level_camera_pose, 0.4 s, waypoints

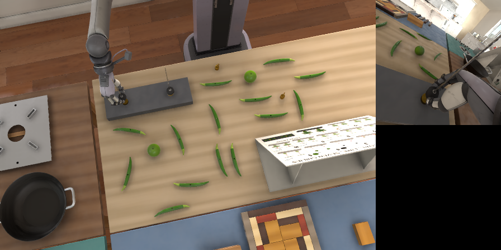R -272 1029 439, 27 96 -3, -18 2 -98, 20, tips 12 20 105, 21 54 106, 6 53 105, -8 36 48. Base. Camera 1109, -3 95 31, 100 3 0
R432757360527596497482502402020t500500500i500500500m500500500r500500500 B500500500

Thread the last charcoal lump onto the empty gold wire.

R432764360527596497482502402005t501509498i499493498m500497499
